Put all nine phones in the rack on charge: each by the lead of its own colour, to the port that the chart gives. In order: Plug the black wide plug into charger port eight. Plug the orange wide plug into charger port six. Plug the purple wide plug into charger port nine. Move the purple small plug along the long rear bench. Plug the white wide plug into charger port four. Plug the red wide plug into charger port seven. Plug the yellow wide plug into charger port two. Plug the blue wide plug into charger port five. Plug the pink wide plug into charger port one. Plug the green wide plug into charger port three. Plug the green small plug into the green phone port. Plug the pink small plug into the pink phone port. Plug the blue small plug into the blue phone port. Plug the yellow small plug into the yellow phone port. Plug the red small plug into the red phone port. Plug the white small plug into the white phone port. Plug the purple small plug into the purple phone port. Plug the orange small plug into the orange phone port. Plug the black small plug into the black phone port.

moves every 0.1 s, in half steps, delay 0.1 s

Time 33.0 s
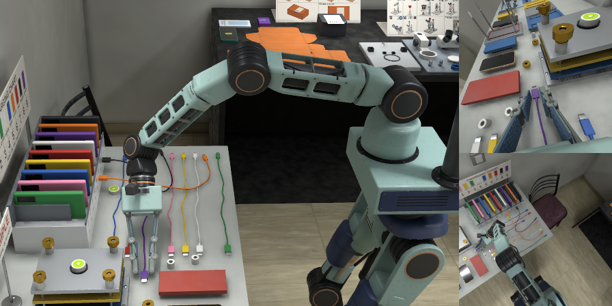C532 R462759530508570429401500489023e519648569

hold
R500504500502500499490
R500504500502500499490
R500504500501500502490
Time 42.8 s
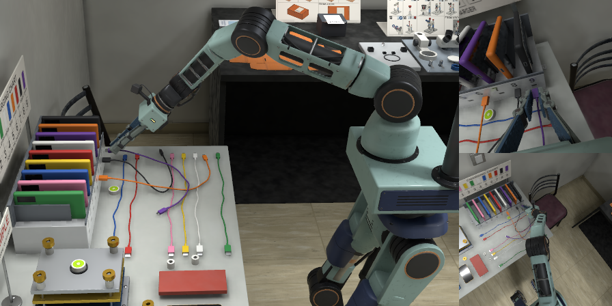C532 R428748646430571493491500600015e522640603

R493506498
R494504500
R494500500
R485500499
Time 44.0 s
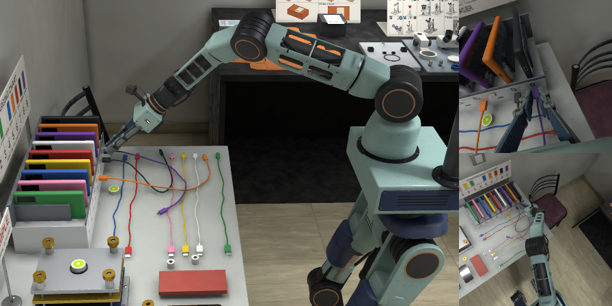C532 R425749646430571494491500600015e522642603

hold
hold
R497498499500500500512
hold
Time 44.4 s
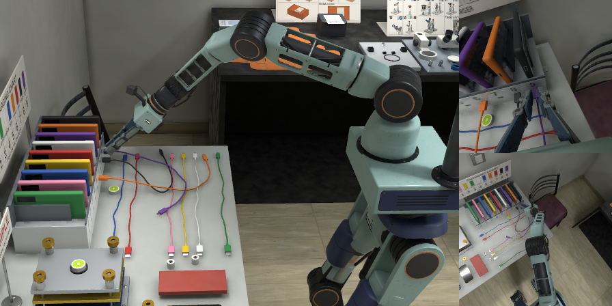C532 R425749646430571494491500600015e522642603

hold
hold
R521490499500498500505
R555468494500494500500
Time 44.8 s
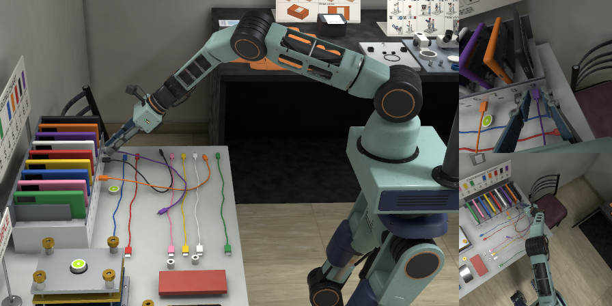C532 R425749645430571494491500600029e522642603

R580454485499488503500
R588460472497482503500e526436497
R588474455497474503500e523450498
R585486441497466503500e520462501
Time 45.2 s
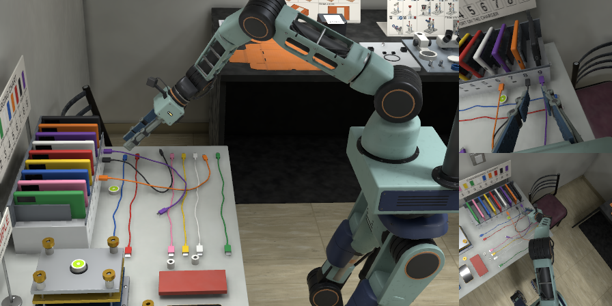C532 R444740640429569484478500598032e528627602

R582494433497464503500
R581500425497462503500
R580500421497462503500
R580502421496460501500
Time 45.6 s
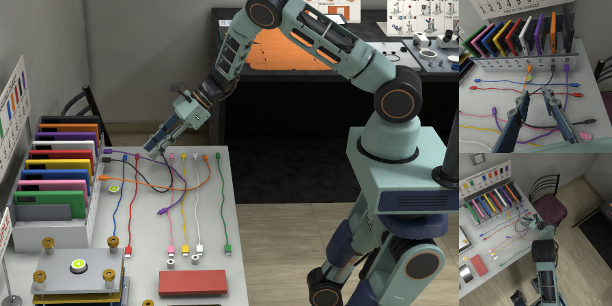C532 R459739626433567468456500590032e530622602

R574504423497462503500
R569512427497464503500e497504499
R559524435496466501500e487520500
R544540445496470501500
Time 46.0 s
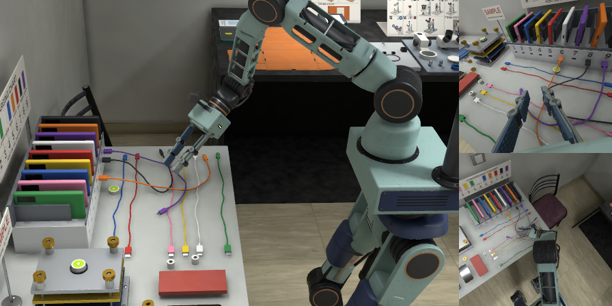C532 R474740611442564450435499576032e532620602

R527536462496480501500
R513518482498490501500
hold
hold
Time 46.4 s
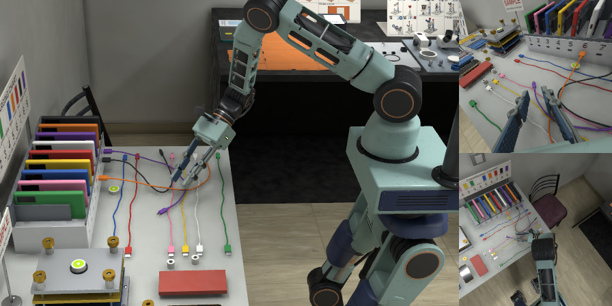C532 R479746604448563442426500567032e529625604

R500502500
hold
R496502495500500500489
R480508473500502500500
R460516451498504501500
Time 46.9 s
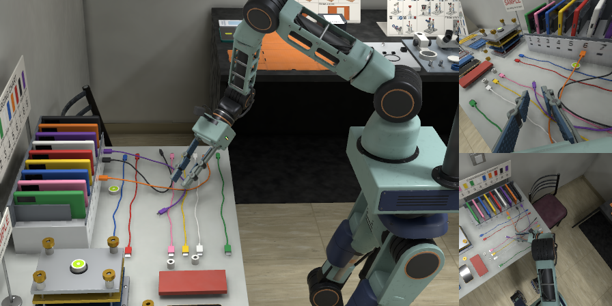C532 R479746604448563442426500567032e529625603

R456524446
R464528454499502503500
R472530464
R480532473500504500500
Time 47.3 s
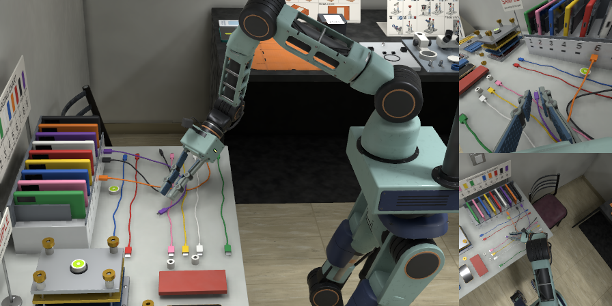C532 R471751593446562443427500568021e526629599

R487532483e487526488
R492530490
R494524496
R499518498
